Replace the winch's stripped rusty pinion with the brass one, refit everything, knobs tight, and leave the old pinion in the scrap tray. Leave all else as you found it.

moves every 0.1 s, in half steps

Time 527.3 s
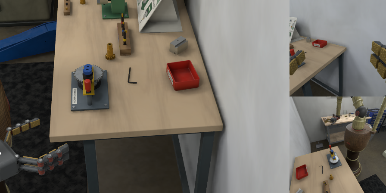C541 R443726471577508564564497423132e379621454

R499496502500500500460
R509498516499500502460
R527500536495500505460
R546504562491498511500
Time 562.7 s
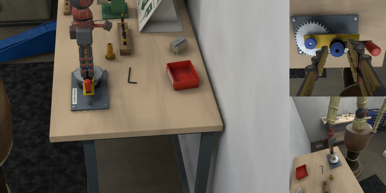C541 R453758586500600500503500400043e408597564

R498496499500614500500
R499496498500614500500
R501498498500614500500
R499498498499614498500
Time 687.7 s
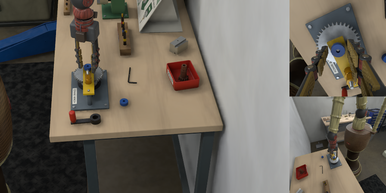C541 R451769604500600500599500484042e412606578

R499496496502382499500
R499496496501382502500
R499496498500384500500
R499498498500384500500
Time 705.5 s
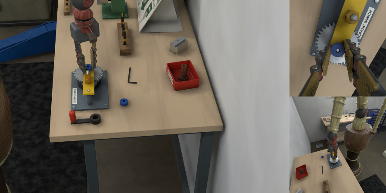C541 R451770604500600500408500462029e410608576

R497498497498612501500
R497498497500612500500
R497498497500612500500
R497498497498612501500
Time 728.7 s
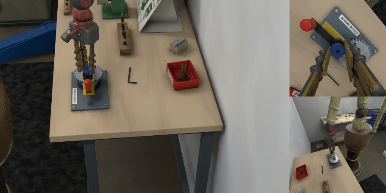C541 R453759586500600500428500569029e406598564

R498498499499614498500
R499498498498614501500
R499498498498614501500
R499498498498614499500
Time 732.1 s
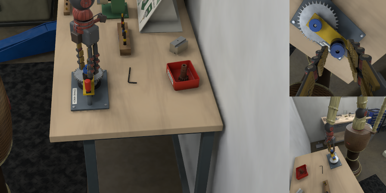C541 R453759586500600500582500443042e408598564

R497498497502384499500
R497496497502384499500
R499496496500384500500
R499496498500382500500
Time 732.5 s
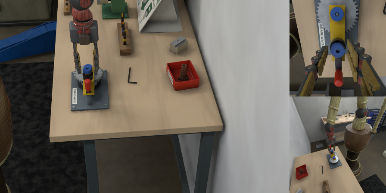C541 R453759586500600500597500522042e407598564

R499498498501384502500
R499498496501384502500
R499496496502384501500
R497496497502384499500
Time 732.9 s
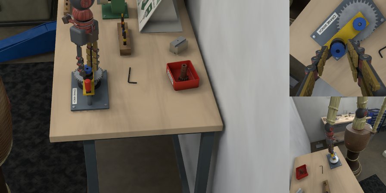C541 R453759586500600500549500587042e407598564

R498496499500384500500
R498498499500382500500
R499498498500382500500
R499498496502384501500
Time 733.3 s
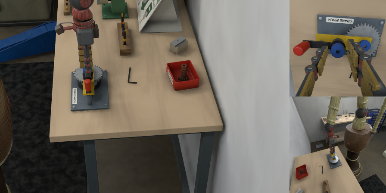C541 R453759586500600500469500595042e407598564

R499496498502384501500
R499496498500384500500
R499496498500382500500
R498496499500384500500
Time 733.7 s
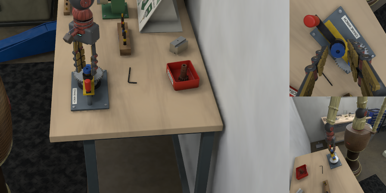C541 R453759586500600500409500541042e407598564

R499496496502384499500
R499498496502384499500
R499498496502384501500
R498496499500384500500
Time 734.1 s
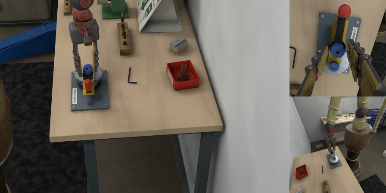C541 R453759586500600500408500461042e407598564

R498496499500382500500
R498496499500382500500
R499496498502384501500
R499496498502384499500
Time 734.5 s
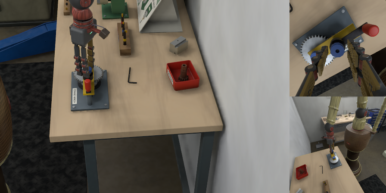C541 R453759586500600500467500405042e407598564

R499498496502390499480
R497498497500424500500
R499496498500464500500
R499496498
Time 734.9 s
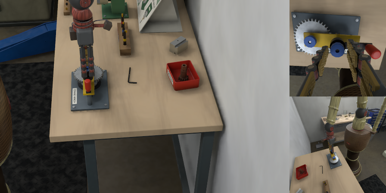C541 R453759586500600500522500402038e407598564

hold
hold
hold
hold
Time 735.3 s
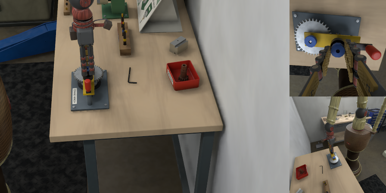C541 R453759586500600500523500403029e407598564

hold
R499498496500546500490
R499498496500592500500
R499498496500616500500
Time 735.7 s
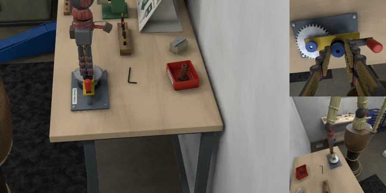C541 R453759586500600500492500400029e407598564

R497498497498616501500
R497498497498616501500
R497498497500616500500
R497498497498618501500
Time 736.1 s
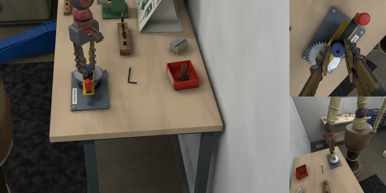C541 R453759586500600500421500438029e406598564

R497498497498618501500
R497498497498616501500
R497498497500616500500
R497498497500618500500
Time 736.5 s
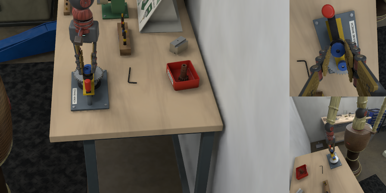C541 R453759586500600500401500517029e406598564

R497498497498618501500
R497498497498616501500
R497498497498616501500
R497498497500616500500
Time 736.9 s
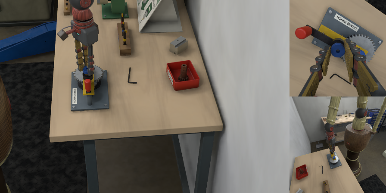C541 R453759586500600500446500584029e406598564

R497498497498618501500
R497498497498618501500
R497498497498616501500
R498498499498616501500
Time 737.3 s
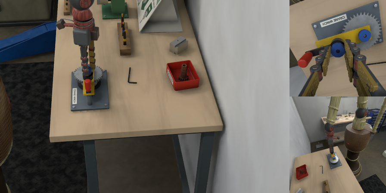C541 R453759586500600500526500597029e406598564

R498498499498616501500
R498498499498616501500
R498498499498618501500
R498498499498618501500
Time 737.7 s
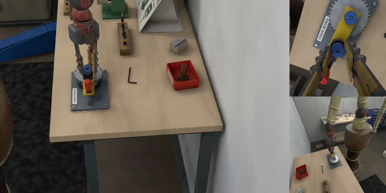C541 R453759586500600501589499546029e406598564

R499498496498616501500
R499498496498616501500
R499498496498618501500
R499498496498618501500
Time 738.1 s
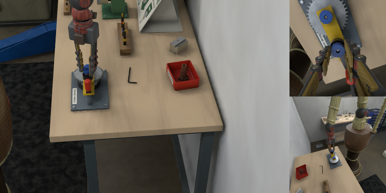C541 R453759586501600500594500465029e406598564

R499498496500610500513
R499498496500574500500
R499498496498536501500
hold
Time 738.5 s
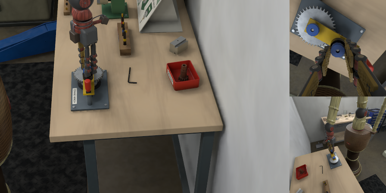C541 R453759586500600500562500421033e406598564

R499496498500502500500
hold
hold
hold
hold
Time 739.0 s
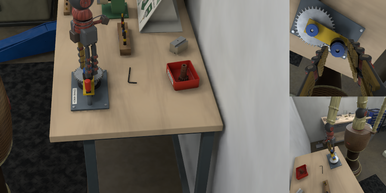C541 R453759586500600500561500421042e406598564

R499498498500454500500
R499498498501408502500
R498498499502386501500
R497496497502384501500
